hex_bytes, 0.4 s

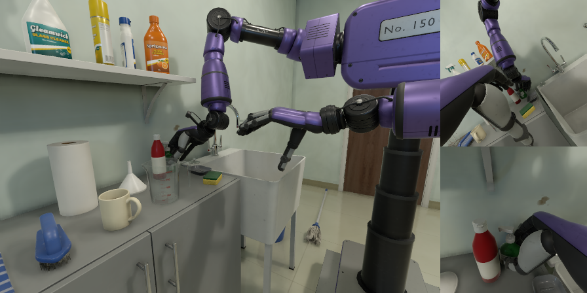R -271 257 1012, -60 79 -14, -41 -16 90, 44, tips 26 46 217, 37 117 219, 7 114 219, -22 111 213, -48 115 191. L 171 161 782, -52 77 37, 63 64 -44, 168, tips 26 19 216, 37 -182 218, 7 -183 219, -22 -184 213, -49 -181 180. Camera 1193, 0 19 98, 100 2 0

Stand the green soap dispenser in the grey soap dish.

8827EC665800800800D3A7FD8117FA8017F37F37FF7F37F78007F2800800800800800800800800800800000800800800800800800800800800800800800800800800
